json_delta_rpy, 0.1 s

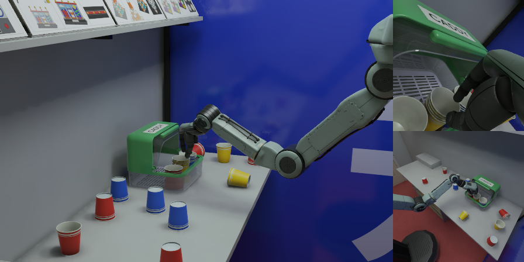R 835 -116 141, 24 -18 -95, 74 -60 30, 8, tips 19 36 148, 21 76 150, 8 52 83, -14 50 75. Base. Camera -158 1530 742, 48 -84 -26, -87 -50 1

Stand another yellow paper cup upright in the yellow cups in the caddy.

{"arm": {"position": {"x": -4.8, "y": -2.6, "z": 2.6}, "rotation": {"roll": -1.4, "pitch": 4.1, "yaw": 3.0}, "ring": {"ring_x": 0.2, "ring_y": -1.3, "ring_z": 1.5}}}
